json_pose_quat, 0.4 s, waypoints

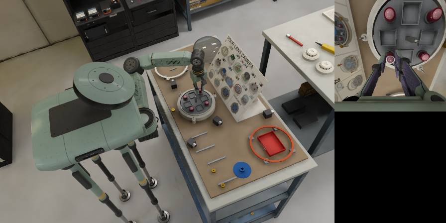R 602 169 96, 0 0 -100, -100 -1 0, 22. Base. Camera 236 -816 1312, 9 60 -80, 93 -33 -14
{"arm": {"position": [0.602, 0.169, 0.096], "rotation": [0.002, 0.709, -0.705, 0.000], "gripper": 0.022}, "base": [0.000, 0.000, 0.000]}

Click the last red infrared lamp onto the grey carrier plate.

{"arm": {"position": [0.603, 0.170, 0.094], "gripper": 0.012}}
